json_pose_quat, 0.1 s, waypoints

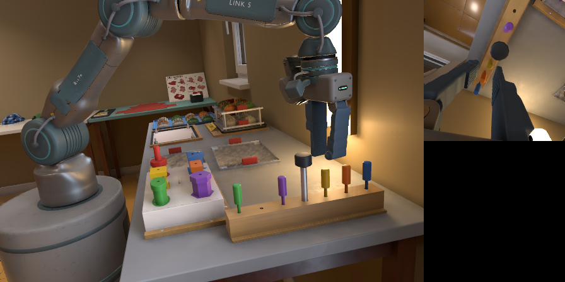R 563 -416 141, 0 0 -100, 0 100 0, 30. Base. Camera 197 -886 336, 28 92 -26, 94 -32 -11
{"arm": {"position": [0.563, -0.416, 0.141], "rotation": [0.002, -0.001, 1.000, 0.002], "gripper": 0.030}, "base": [0.000, 0.000, 0.000]}

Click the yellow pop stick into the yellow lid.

{"arm": {"position": [0.563, -0.417, 0.120], "rotation": [0.001, -0.001, 1.000, 0.002]}}
